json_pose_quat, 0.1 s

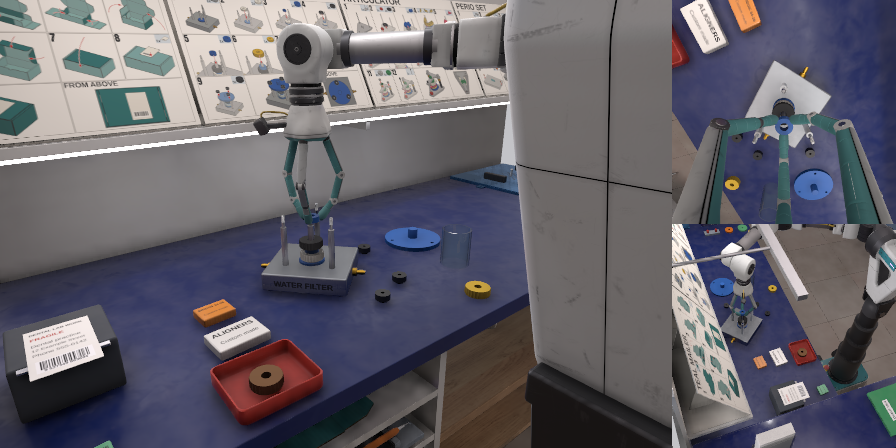R 616 -172 130, 0 0 -100, 67 -74 0, 21, tips 0 -16 198, 14 8 198, -16 9 199. Base. Camera -56 272 408, 75 -56 -35, -60 -80 -2
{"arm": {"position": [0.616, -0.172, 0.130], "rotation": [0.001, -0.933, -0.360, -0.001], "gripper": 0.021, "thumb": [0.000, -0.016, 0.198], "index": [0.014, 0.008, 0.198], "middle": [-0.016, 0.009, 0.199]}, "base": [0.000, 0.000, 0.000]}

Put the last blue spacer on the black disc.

{"arm": {"position": [0.616, -0.169, 0.128], "gripper": 0.006, "thumb": [0.000, -0.004, 0.194], "index": [-0.003, 0.001, 0.192], "middle": [0.001, -0.001, 0.192]}}
